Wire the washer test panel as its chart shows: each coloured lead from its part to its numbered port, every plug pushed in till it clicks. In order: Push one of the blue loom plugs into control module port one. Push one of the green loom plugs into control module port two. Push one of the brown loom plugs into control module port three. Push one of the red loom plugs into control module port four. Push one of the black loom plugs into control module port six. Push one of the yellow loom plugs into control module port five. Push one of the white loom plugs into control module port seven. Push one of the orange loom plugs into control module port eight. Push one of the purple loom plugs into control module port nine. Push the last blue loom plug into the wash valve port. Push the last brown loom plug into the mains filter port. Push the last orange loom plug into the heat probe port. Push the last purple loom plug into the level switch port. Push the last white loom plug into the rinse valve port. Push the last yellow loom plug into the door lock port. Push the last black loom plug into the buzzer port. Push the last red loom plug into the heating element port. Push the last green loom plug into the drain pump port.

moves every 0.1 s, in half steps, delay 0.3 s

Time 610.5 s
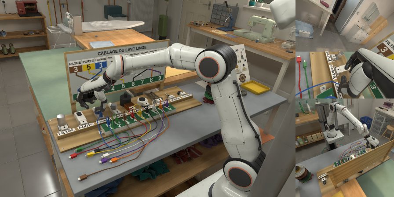C531 R442652473496600505403495524014t524542655i524591657m509562605r486557594l470556585e556557406

R505500477503534497500i500501500
R505500477503534497500t500499501
R504500479504534496500
R502500475501538496500
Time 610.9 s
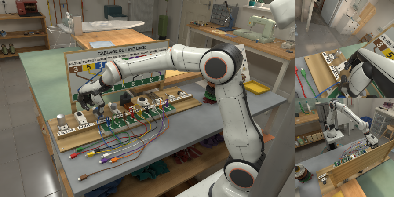C531 R443652467499600506414496551011t524544654i525590656m509561605r486557594l470556584e558554400

R504502467501548496500
R505500466501554496500
R504500462501558496500
R504500459499562496500
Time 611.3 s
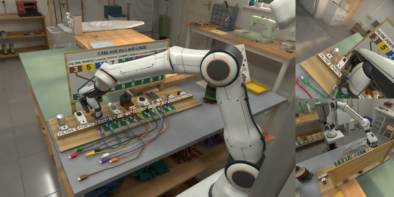C531 R443652462502600505432498573011t524543655i525590656m509561605r486557594l470556585e557554396

R505502457497564494500
R504502459497562494500
R502504458497562494500
R504504456496562493500
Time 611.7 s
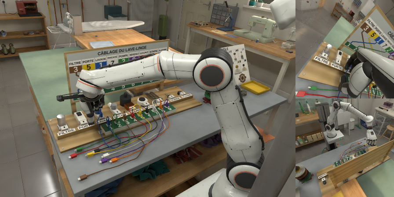C531 R444652453505600502471499596011t524543655i525590656m509561605r486557594l470556585e550556392

R505504457494562494500
R505506457494560494500
R505508455493564496500
R505512452491564494500
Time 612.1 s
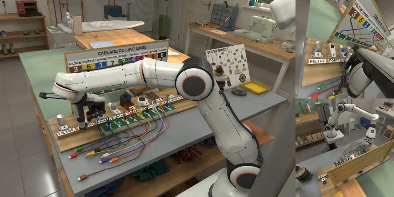C531 R444652445507600497513502599011t524543655i525590656m509561605r486557594l470556585e539563390

R506514453491562494500
R506516453490560496500
R508518452487562496500
R506518453487562496500
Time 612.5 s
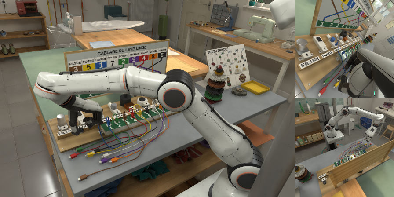C531 R444654434506599490562505578011t524543655i525590656m509561605r486557594l470556585e527573391

R506516453489562497500
R508516452489564500500
R511516455490562502500
R511516455489562503500
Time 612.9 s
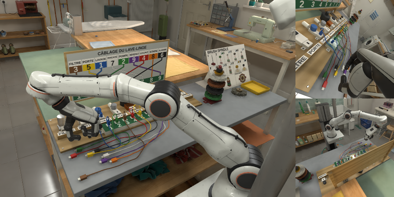C531 R445657423500598482591507541011t524543655i525590656m509561605r486557594l470556585e519584394

R511514455489562503500
R511514455489562503500
R511516455487560507500
R511522455487562510500
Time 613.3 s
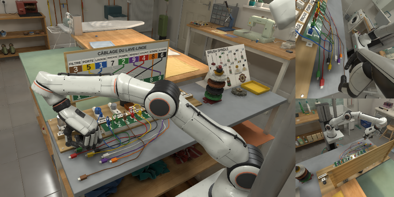C531 R445661413489597479599510494011t524543655i525590656m509561605r486557594l470556585e519585397

R509528456486562512500
R509534456485560516500
R511538455483560517500
R511532463485552516500
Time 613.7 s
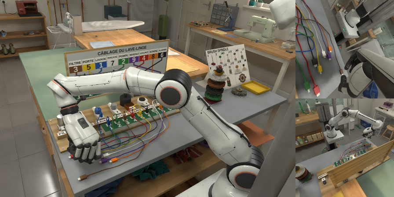C531 R446666403475595482585513450011t524543655i525590656m509561606r486557594l470556585e526576398

R508516480490528510500
hold
hold
hold
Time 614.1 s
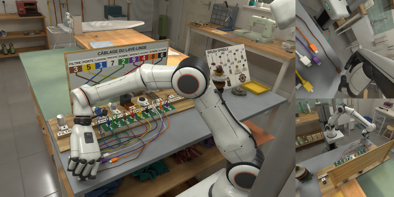C531 R446673395459591487557514419011t524543655i525590656m509561606r486557594l470556585e537565397

R503500500500500500500
hold
R504506499
R507520498500504500500
R507530498500506500500
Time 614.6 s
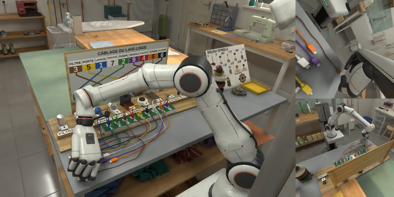C531 R446673395458590486556514419011t524543655i525590656m509561606r486557594l470556585e539564397

R506528500
R504520499500502503500t500505500i500496500
R504510499i500495500
R503504500t500505500
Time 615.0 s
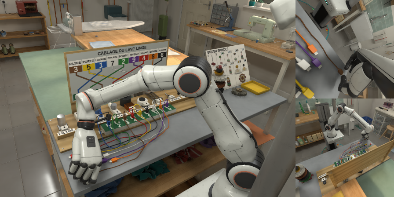C531 R447677395458590488554514417011t524543655i525590656m509561606r486557594l470556585e538565397

Ri500495500
Rt500502500
Rt500502500i500495500
Rt500503500i501495500
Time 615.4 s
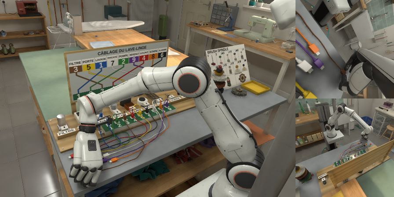C531 R447680395457590488553514417005t524547655i525587656m509561605r486557594l470556585e538565397

Rt500499500i500499500
Rt501502498i501498498m500500498r500500498l500500498
Rt501505497i501496497m500499495r500500496l501500496
R501500501t501506497i501495497r500500496
